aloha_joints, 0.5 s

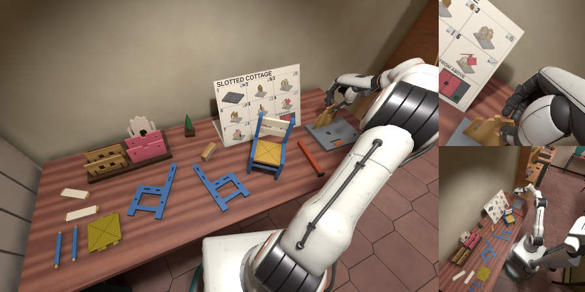R joints 48 41 69 30 65 -103, 660 -437 156, 14 2 -99, 96 23 14, 15, tips 21 48 176, 34 85 178, 9 85 178, -14 57 94, -30 56 85. Torso joints 485. Base. Camera 18 146 726, 63 -6 -78, -10 -99 0
[0.841, 0.708, 1.205, 0.531, 1.140, -1.798, 0.11, 0.021, 0.048, 0.176, 0.034, 0.085, 0.178, 0.009, 0.085, 0.178, -0.014, 0.057, 0.094, -0.030, 0.056, 0.085, 0.485, 0.000, 0.000, 0.000]

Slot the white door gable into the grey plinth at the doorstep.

[0.786, 0.545, 1.282, 0.513, 1.120, -1.746, 0.16, 0.021, 0.045, 0.176, 0.034, 0.088, 0.178, 0.009, 0.089, 0.178, -0.014, 0.057, 0.093, -0.030, 0.056, 0.084, 0.485, 0.000, 0.000, 0.000]
